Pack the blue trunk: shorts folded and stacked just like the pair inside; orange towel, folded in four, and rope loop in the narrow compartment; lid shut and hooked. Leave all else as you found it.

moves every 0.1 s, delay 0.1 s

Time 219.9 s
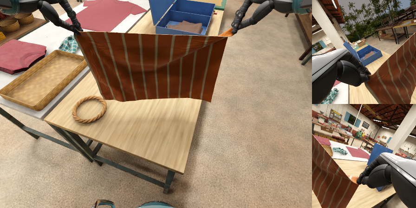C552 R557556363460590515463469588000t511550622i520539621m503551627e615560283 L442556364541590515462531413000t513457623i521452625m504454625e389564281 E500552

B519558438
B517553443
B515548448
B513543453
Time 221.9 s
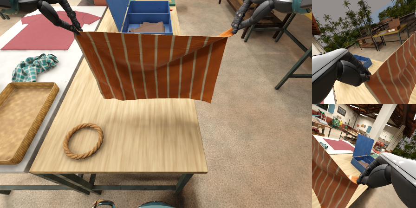C552 R557556363460590515463469588000t511550622i520539621m503551627e613560281 L442556364541590515462531413000t513457623i521452625m504454625e387564284 E500552

hold
hold
hold
hold
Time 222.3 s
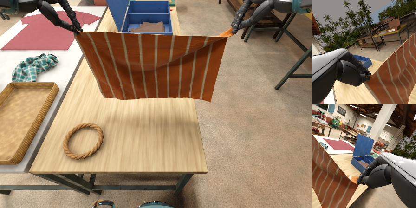C552 R557556363460590515463469588000t511550622i520539621m503551627e613560281 L442556364541590515462531413000t513457623i521452625m504454625e387564284 E500552

hold
hold
hold
hold
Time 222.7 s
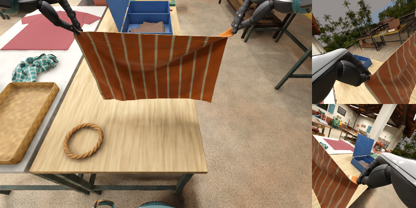C552 R557556363460590515463469588000t511550622i520539621m503551627e613560281 L442556364541590515462531413000t513457623i521452625m504454625e387564284 E500552

hold
hold
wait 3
R500501500 L500501500
R500507500e498510502 L500507500e501508501
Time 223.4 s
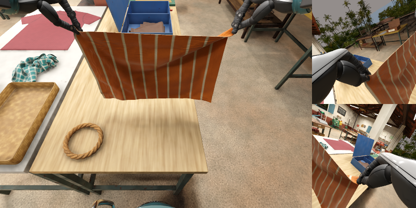C552 R557556363460590515463469588000t511550622i520539621m503551627e613560281 L442556364541590515462531413000t513457623i521452625m504454625e387564284 E500552

R500516501e497521504 L500516501e501518503
R500524502e497529505 L500524501e501526503
R500528501e498530503 L500528501e500528502
R500525500e499528502 L500525500e500526502
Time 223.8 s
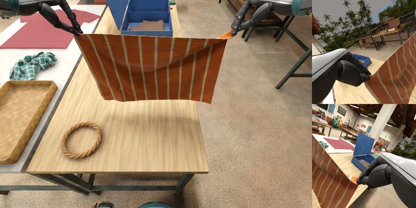C552 R557558362460590515463469588000t511550622i520539621m503551627e612563281 L442557363541590514462531413000t513457623i521452625m504454625e387566284 E500552

R500522499e500525503 L500522500500500500500e499523502
R500519500e500523504 L500519500e499522503
R500517500e500522505 L500517500e498521504
R500510499e500519506 L500510499e499517505
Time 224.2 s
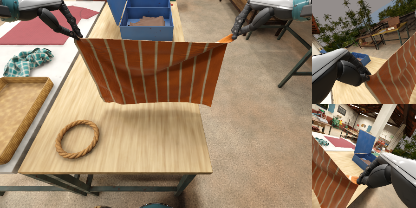C552 R557559359460590515463469588000t511550622i520539621m503551627e612565279 L442559360541590514462531413000t513457623i521452625m504454625e387567282 E500552

Re499510504
R500499499 L500499499
hold
hold
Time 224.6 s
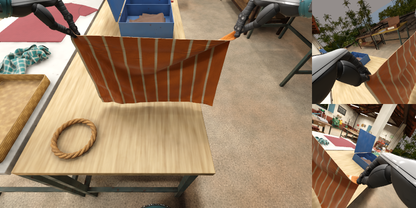C552 R557556357460590515463469588000t511550622i520539621m503551627e612565279 L442556358541590515462531413000t513457623i521452625m504454625e387567281 E500552

hold
hold
hold
hold
hold
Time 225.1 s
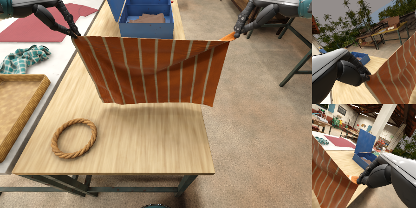C552 R557556357460590515463469588000t511550622i520539621m503551627e612565279 L442556358541590514462531413000t513457623i521452625m504454625e387567281 E500552

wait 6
R499503500 L499502500
R498505500 L498505500
R496509500 L497509501
R495512501 L497512502
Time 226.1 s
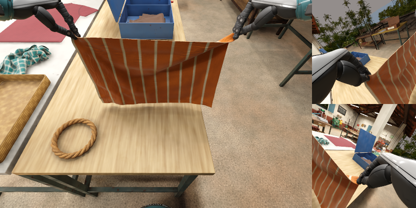C552 R557558357460590515463469588000t511550622i520539621m503551627e612566279 L441558358541590514462531413000t513457623i521452625m504454625e387567281 E500552

R494514502 L497514503
R495515503 L497515505
R497516504 L497515506
R499515506 L499515507
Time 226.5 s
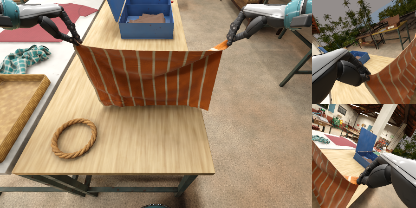C552 R554564358460590515463469588000t511550622i520539621m503551627e611569278 L440564360541590514462531413000t513457623i521452625m504454625e386570279 E500552

R499514508 L500515508500500501500
R499514510 L500514510
R500514511500501500500 L500513511
R501513512 L500513512
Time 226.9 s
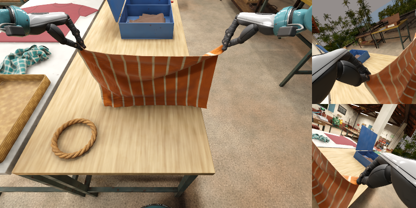C552 R554570362460590515463469588000t511550622i520539621m503551627e609571278 L440570363540591514462531413000t513457623i521452625m504454625e388572279 E500552

R501512513 L500513513
R500512513 L500512513
R500513513 L500512513
R500512513 L500512512
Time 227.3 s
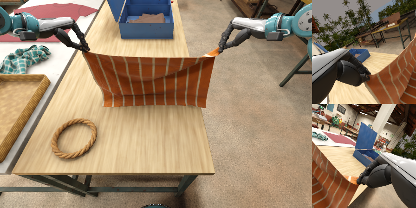C552 R554575367460590515464469588000t511550622i520539621m503551627e607573280 L440575369540591514462531413000t513457623i521452625m504454625e391573281 E500552

R500511513 L500511512
R500512512 L500511513
R500512512 L501512513
R500512513 L500512513
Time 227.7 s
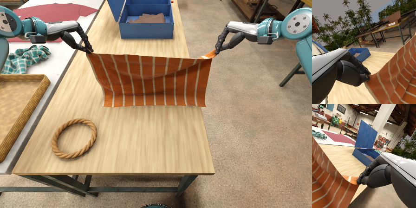C552 R554580372460590515464469588000t511550622i520539621m503551627e604574282 L440580374540591514462531413000t513457623i521452625m504454625e394574284 E500552

R500511513 L500511513
R500511513 L500511513
R500511514 L500511513
R500511514 L500510513
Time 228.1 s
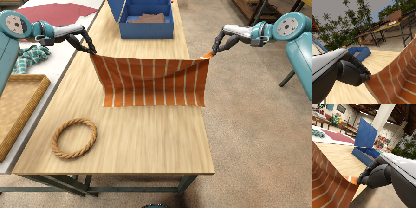C552 R554585378460590515464469588000t511550622i520539621m503551627e600574285 L440585380540591514462531413000t513457623i521452625m504454625e397574286 E500552

R500509512 L500509512
R500508510 L500508511
R500506508 L500506508
R500504506 L500504506
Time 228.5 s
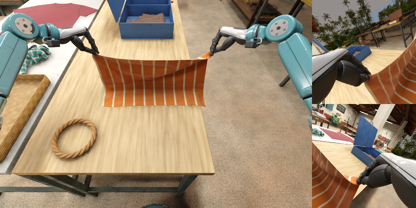C552 R554589383460590515464469588000t511550622i520539621m503551627e596574288 L440589385540591514462531413000t513457623i521452625m504454625e401574289 E500552

R500502503 L500502503
hold
L500500500
hold
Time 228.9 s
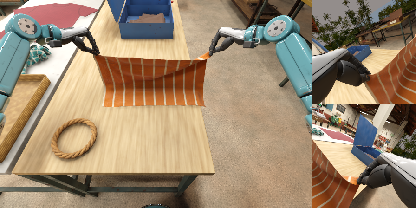C552 R554590384460590515464469588000t511550622i520539621m503551627e595574289 L440589386540591514462531413000t513457623i521452625m504454625e402573290 E500552

hold
hold
hold
hold
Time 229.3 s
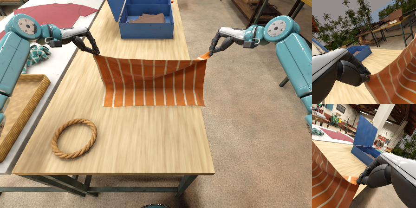C552 R554590384460590515464469588000t511550622i520539621m503551627e595574289 L440589386540591514462531413000t513457623i521452625m504454625e402573290 E500552

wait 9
R500502504 L500502504
R500504509 L500504509
R500507514 L501507514
R501509517 L501509517501500500500
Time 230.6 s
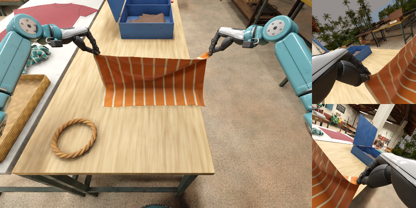C552 R555590386460590515464469588000t511550622i520539621m503551627e594573290 L440590387540591514462531413000t513457623i521452625m504454625e404572292 E500552

R502510518501500500500 L501510518
R502511518 L501511518
R501511515 L501511515
R501511512 L501511512501500500500
